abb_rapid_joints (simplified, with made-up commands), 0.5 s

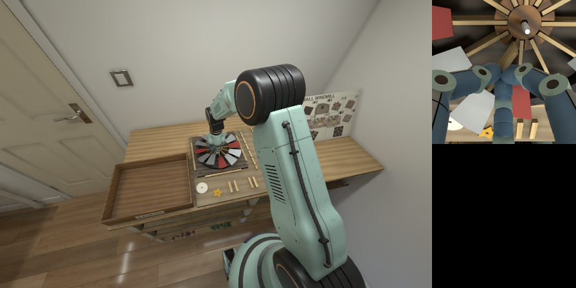R joints -10 39 95 -1 43 131, 520 92 923, -2 0 -100, -50 -87 1, 0, tips 0 -12 145, 5 2 146, -5 2 146. Torso joints 313. Base. Head -12 50. Camera 44 194 1562, 63 -13 -77, -21 -98 0
MoveAbsJ [-9.9,38.9,94.7,-1.2,42.9,130.5], v10, fine, tool0;
g_MoveTo 0.0;
Set_thumb [0.0,-11.7,145.2];
Set_index [4.7,2.2,145.8];
Set_middle [-5.1,2.1,146.1];
Set_torso [313.4];
Set_base [0.0,0.0,0.0];
Set_head [-12.0,50.0];

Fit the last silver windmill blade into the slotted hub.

MoveAbsJ [-10.0,40.7,93.2,-1.6,43.8,131.0], v30, fine, tool0;
g_MoveTo 29.7;
Set_thumb [0.0,10.8,130.8];
Set_index [-25.0,-13.8,118.4];
Set_middle [25.6,-15.0,118.2];
Set_base [-0.1,-0.1,0.0];
